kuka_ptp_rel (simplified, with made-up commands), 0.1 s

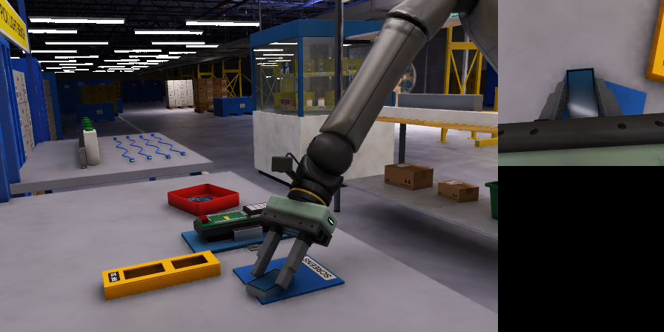R joints 44 30 22 119 -96 -22 -129, 580 -124 875, 64 28 -71, 40 -92 0, 39. Torso joints 449. Camera 815 393 1161, -36 -91 -20, -93 38 -4

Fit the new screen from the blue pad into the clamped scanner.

PTP_REL {A1 -0.22, A2 -1.00, A3 -0.51, A4 -0.12, A5 -1.95, A6 -0.63, A7 2.38}
GRIP(34.9)
